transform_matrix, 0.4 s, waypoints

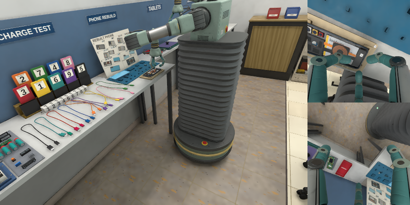R 377 -246 1083, 0 0 -100, 0 100 0, 142, tips 0 -82 147, 71 41 147, -71 41 147. L 370 151 836, 0 0 -100, 81 -59 0, 41, tips 0 28 133, 25 -14 133, -25 -14 133. Base. Camera -327 1200 1310, 49 -68 -54, -84 -54 -8
right matrix: -1.000 -0.002 -0.002 0.377 -0.002 1.000 0.003 -0.246 0.002 0.003 -1.000 1.083; gripper: 0.142; thumb: 0.000 -0.082 0.147; index: 0.071 0.041 0.147; middle: -0.071 0.041 0.147
left matrix: 0.591 0.807 -0.003 0.370 0.807 -0.591 0.001 0.151 -0.001 -0.003 -1.000 0.836; gripper: 0.041; thumb: 0.000 0.028 0.133; index: 0.025 -0.014 0.133; middle: -0.025 -0.014 0.133
base: 0.000 0.000 0.000

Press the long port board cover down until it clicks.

right matrix: -1.000 -0.001 -0.002 0.377 -0.001 1.000 0.004 -0.246 0.002 0.004 -1.000 1.083
left matrix: 0.591 0.807 -0.013 0.364 0.807 -0.591 0.010 0.154 0.000 -0.016 -1.000 0.848; gripper: 0.063; thumb: 0.000 0.038 0.142; index: 0.039 -0.022 0.147; middle: -0.038 -0.022 0.147
